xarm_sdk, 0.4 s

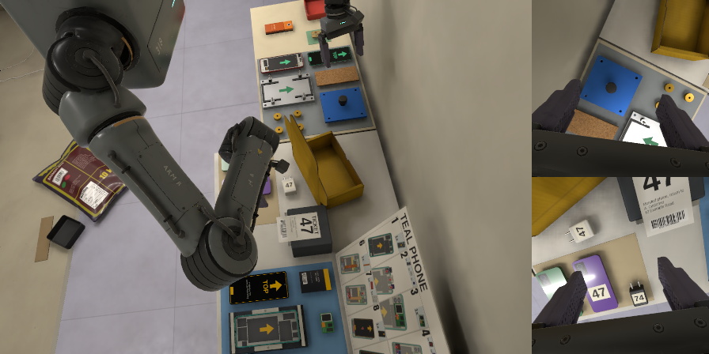R 242 -149 950, 13 6 -99, 4 -100 -5, 88. L 453 255 1023, 15 -31 -94, -90 -43 0, 94. Base. Camera 415 -652 1868, -16 50 -85, 99 9 -13
right.set_servo_cartesian([241.7, -149.0, 950.4, -176.8, -7.7, 1.9])
right.set_gripper_position(796)
left.set_servo_cartesian([452.6, 254.5, 1022.8, 179.9, -19.9, -64.5])
left.set_gripper_position(850)
base.move(0.0, 0.0, 0.0)

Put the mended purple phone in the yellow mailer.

right.set_servo_cartesian([169.8, -92.5, 895.4, -178.5, -11.5, 5.7])
left.set_servo_cartesian([452.9, 254.8, 1023.1, 180.0, -20.0, -64.5])
